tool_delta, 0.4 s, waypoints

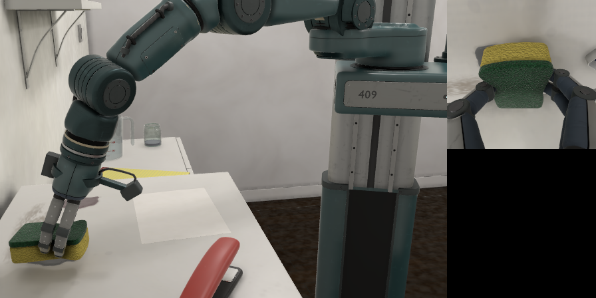R -233 306 585, -34 94 -1, 5 0 -100, 42, tips 0 -31 122, 10 26 123, -10 26 124. Camera 358, 0 29 96, 100 0 0

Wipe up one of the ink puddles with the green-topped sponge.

R498501501500499500479t500509499i500493499m500493499
